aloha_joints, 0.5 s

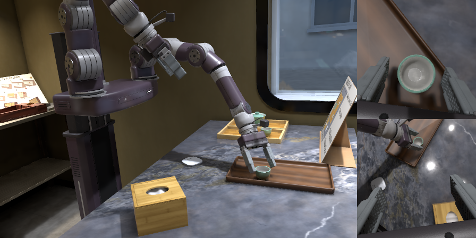R joints 17 0 7 127 54 38 80, 418 -179 416, 43 39 -81, 67 -74 -1, 94. L joints -10 82 6 61 94 18 60, 638 11 52, 44 -40 -80, -67 -74 0, 77. Torso joints 780. Base. Camera 823 -949 503, -45 85 -26, 89 45 -8
[-0.181, 1.426, 0.105, 1.070, 1.638, 0.322, 1.039, 0.82, 0.291, 0.004, 0.122, 2.225, 0.937, 0.671, 1.392, 1.00, 0.780, 0.000, 0.000, 0.000]

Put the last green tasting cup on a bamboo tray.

[-0.184, 1.467, 0.090, 1.036, 1.623, 0.319, 1.059, 0.82, 0.291, 0.005, 0.122, 2.224, 0.937, 0.671, 1.392, 1.00, 0.780, 0.000, 0.000, 0.000]
